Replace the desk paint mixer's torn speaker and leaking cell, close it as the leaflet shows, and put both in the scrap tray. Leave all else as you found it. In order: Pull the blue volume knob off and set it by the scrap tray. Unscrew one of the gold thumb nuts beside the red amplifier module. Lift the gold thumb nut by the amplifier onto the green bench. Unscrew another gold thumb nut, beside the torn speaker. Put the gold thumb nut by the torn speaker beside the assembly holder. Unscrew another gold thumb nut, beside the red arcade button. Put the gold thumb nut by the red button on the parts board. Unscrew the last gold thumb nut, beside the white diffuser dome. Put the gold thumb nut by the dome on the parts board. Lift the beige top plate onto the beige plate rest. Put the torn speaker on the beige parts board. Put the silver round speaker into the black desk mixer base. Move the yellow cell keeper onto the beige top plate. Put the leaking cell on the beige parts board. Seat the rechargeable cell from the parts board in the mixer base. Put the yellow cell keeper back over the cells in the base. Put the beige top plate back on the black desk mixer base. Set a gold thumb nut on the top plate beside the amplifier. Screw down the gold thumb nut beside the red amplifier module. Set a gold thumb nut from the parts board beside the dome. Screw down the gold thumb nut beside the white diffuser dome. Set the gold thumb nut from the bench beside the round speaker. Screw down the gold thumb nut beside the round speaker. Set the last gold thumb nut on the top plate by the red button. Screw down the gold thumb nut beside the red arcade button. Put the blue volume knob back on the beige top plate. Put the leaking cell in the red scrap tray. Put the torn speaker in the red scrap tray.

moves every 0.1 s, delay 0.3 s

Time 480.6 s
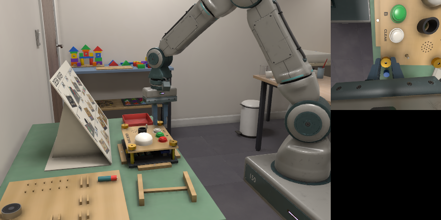C517 R497591507500600499409500458023e558481470

R500500502500525500510
R500500502500550500508
R500500500500562500500
R499500499500563500500e491501485
R500500499500563500500
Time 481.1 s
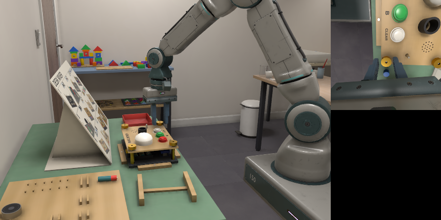C517 R497591507500600499407500463033e558481471

R499500499500563500500
R500500500500563500500
R500500500500562500500
R500501500500562500500
R500500499500563500500
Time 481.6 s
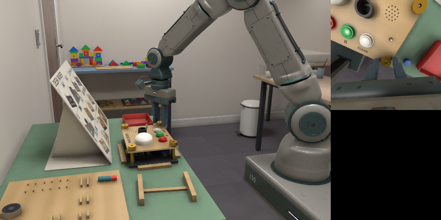C517 R497591507500600499435500576031e555482464

R500500500499563500500e489505484
R500500500499562500500
R500500500500562500500
R500500500500563500500
R501500500500563500500
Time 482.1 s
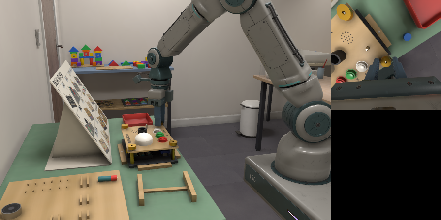C517 R497591507500600499540501592031e550484457

R500500500500562500500
R500500500500562500500e485511481
R500500500500562500500
R500500500500562500500
R500500500500562501500
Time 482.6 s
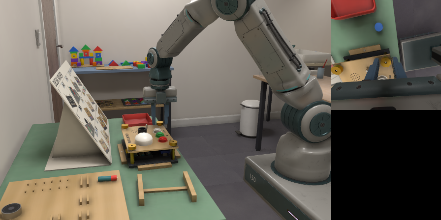C517 R497591507500600500600500504031e544487449

R500500500500563501500
R500501499500563500500e482520480
R500501499500562500500
R500500499500554500469
R501500500500513500500
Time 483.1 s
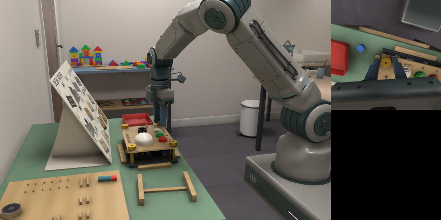C517 R497591507500600500546500411031e537494439

R500500500500467500500
R500500500500442500500e514482516
R500500501500437500500
R500500501500437500500
R500500501500437500500
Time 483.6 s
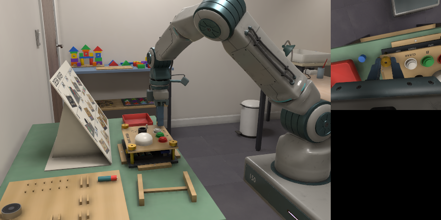C517 R497591507500600500525500403023e533498435

R500500501500437500500
R500500501500438500500
R500500501500438500500e512491517
R499500501500438500500
R499500501500437500500
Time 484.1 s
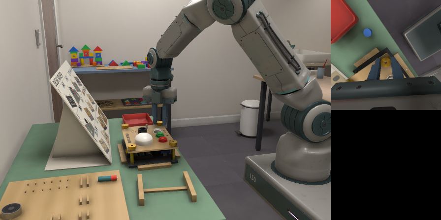C517 R497591507500600500598500482023e542489445

R499500501500437500500
R499500501501438500500
R499500501501438500500
R499500501500438500500
R499500501500437500500
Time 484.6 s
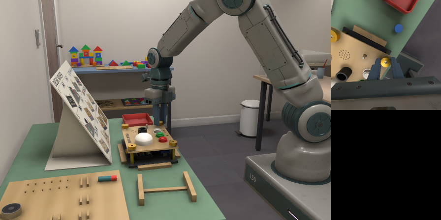C517 R497591507500600499559500581023e548485454

R499500501501437500500
R499500501501438500500
R499500501500438500500e506498509
R500500501500437500500
R500500501500437500500
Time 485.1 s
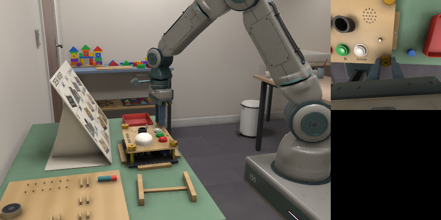C517 R497591507501600499453501588023e553482462

R500500501500438500500
R500500500500438500500
R500500500500442500500
R500500500500462500500
hold
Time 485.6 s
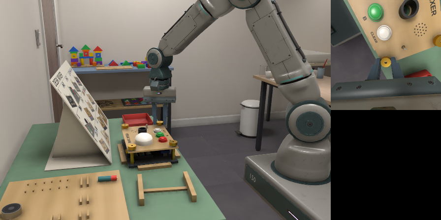C517 R497591507501600499400501496023e557481468

hold
R500500500500500500500
R500500500500504500510
R500500500500525500508
R500500500500548500500
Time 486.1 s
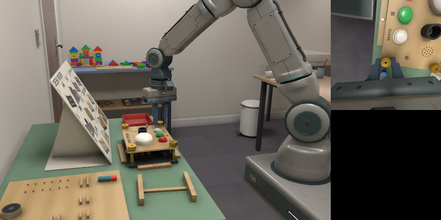C517 R497591507501600499412500453023e558481471

R500500500500560500500
R500500500500562500500
R500500500500562500500
R500500500500562500500e491502485
R500500500500563500500
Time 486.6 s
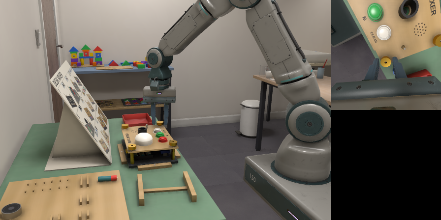C517 R497591507501600499400501507031e557481468

R500500500500563500500
R500500500500563500500
R500500500500562500500
R500500499500562500500
R500500500500562500500
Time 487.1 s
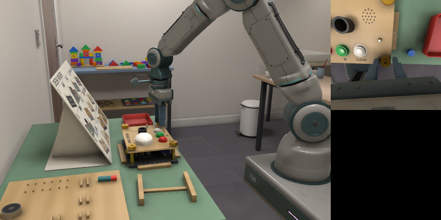C517 R497591507500600499463501593031e553482461

R500500500500562500500e488506483
R500500500500563500500
R500500500500563500500
R500500500500562501500
R500500500500562501500
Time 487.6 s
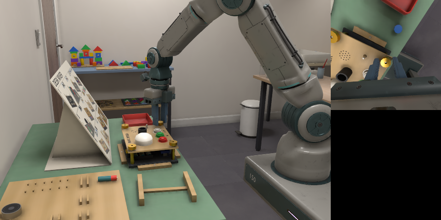C517 R497591507500600500576500565031e548484454

R500500499499562500500e485513481
R500500500499562500500
R500501500500562500500
R501500500500563500500
R500500500500563500500
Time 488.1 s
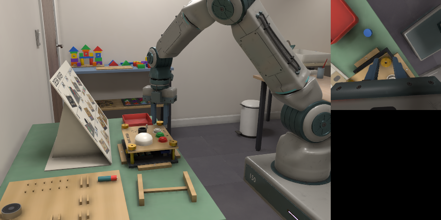C517 R497591507500600499592499460031e542489445

R500500500500562500500e481521480
R500501500500554500469
R500501500500513500500
R500500500500467500500
R500500500500442500500
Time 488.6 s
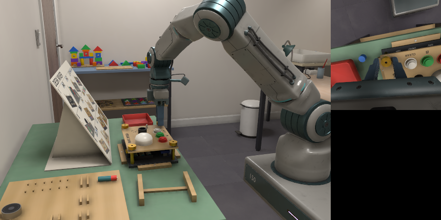C517 R497591507500600500505500400031e533498435

R500500500500437500500
R500500500500437500500
R500500501500437500500e515485518
R500500501500438500500
R500500501500438500500
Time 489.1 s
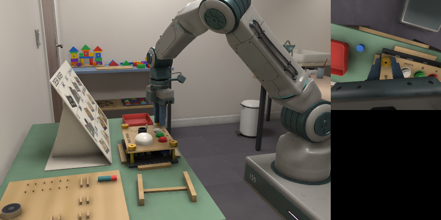C517 R497591507500600500565500424023e537494439

R500500501500437500500
R500500501500437500500
R500500501500438500500
R500500501500438500500
R499500501500438500500e510495513
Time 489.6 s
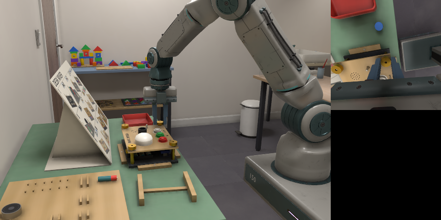C517 R497591507500600500596500527023e544487449

R499500501500438500500
R499500501501437500500
R499500501501437500500
R499500501500438500500
R499500501500438500500
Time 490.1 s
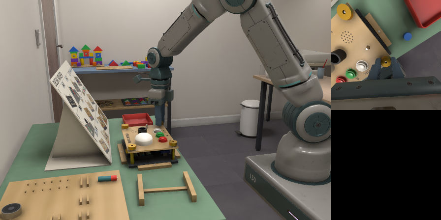C517 R497591507500600499519501598023e550484457

R499500501500437500500
R500500500500437500500
R500500500500438500500
R500500500500438500500
R500500500500438500500e505499508
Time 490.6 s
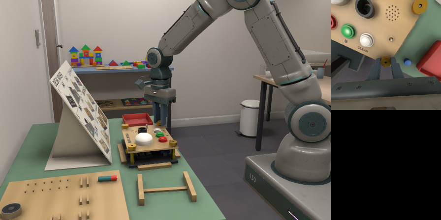C517 R497591507501600499419501559023e555482465

R500500500500442500500
R500500500500462500500
R500500500500485500500
hold
hold
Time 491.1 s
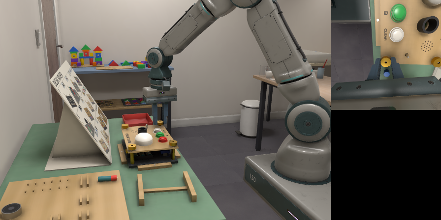C517 R497591507501600499409500458023e558481470

R500500500500525500510
R500500500500550500508
R500500500500562500500
R500500500500562500500
R500500500500562500500
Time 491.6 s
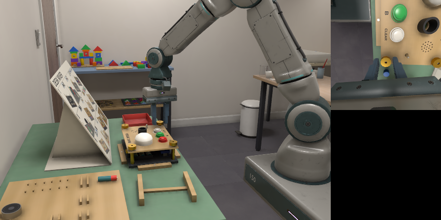C517 R497591507501600499403500474033e558481470

R500500500500563500500
R500500500500563500500
R500500500500563500500e491503485
R500500500500562500500
R500500499500562500500
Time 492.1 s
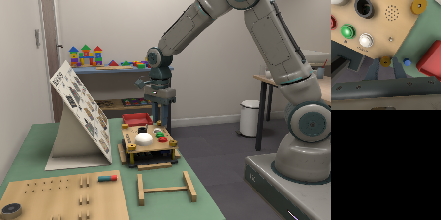C517 R497591507500600500435501576031e555482464

R500500500500562500500
R500500500500563500500
R500500500500563500500
R500500500500562501500e488507483
R500501500500562501500
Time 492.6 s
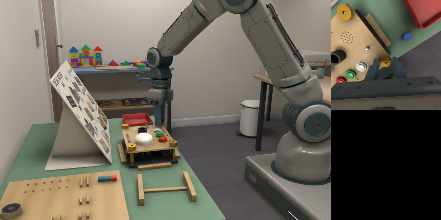C517 R497591507500600500540500592031e550483457

R500500500500562500500
R500500500499562500500
R500500500499562500500
R500500500500563500500e484513480
R500500499500563500500
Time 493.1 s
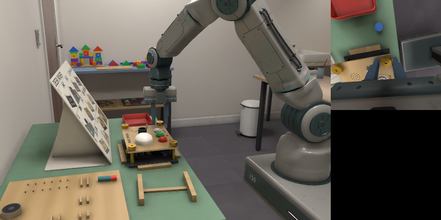C517 R497591507500600500600500504031e545487449

R500500499500562500500
R501501500500562500500
R500500500500562500500e482521480
R500500500500554500469
R500500500500513500500
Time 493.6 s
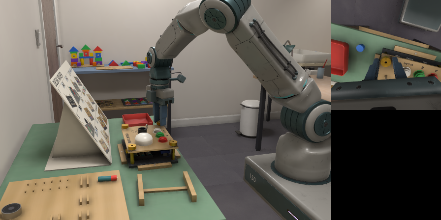C517 R497591507501600500547499412031e537494439

R500500500500467500500
R500500500500442500500
R500500500500437500500
R500500500500437500500
R500500501500438500500e515486517
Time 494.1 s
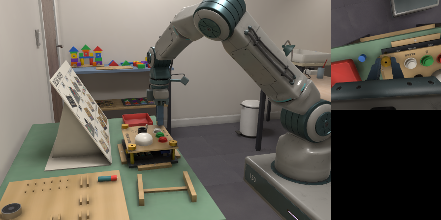C517 R497591507500600500515500401023e533498435

R500500501500438500500
R500500501500437500500
R500500501500437500500
R500500501500438500500
R500500501500438500500
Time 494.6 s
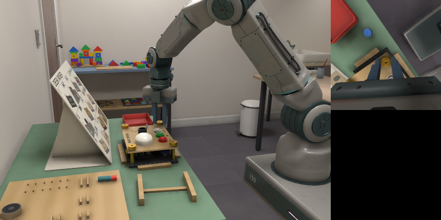C517 R497591507500600500598500482023e542489445

R500500501500438500500
R500500501500438500500
R499500501501437500500e508496512
R499500501501437500500
R499501501500438500500
